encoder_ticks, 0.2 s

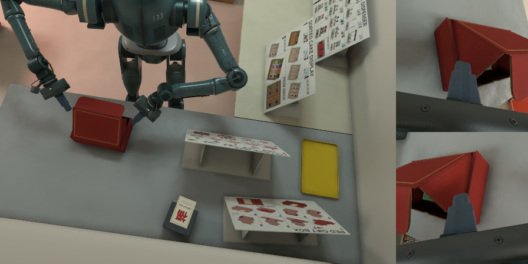R joints 63 100 -89 126 -79 19 7, 399 -330 129, 61 46 -64, 21 -88 -43, 0. L joints 70 35 -88 116 -134 43 69, 451 -38 131, 41 -66 -64, -50 -74 45, 0. Torso joints 452. Base. Camera 932 160 1313, -35 7 -93, -1 100 8
2768,3185,1039,3477,1150,2260,2126,0,2845,2448,1047,3366,520,2538,2835,0,452,0,0,2048

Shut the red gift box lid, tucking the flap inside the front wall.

2771,3179,1042,3468,1165,2270,2124,0,2844,2448,1054,3373,522,2551,2852,11,452,0,0,2048
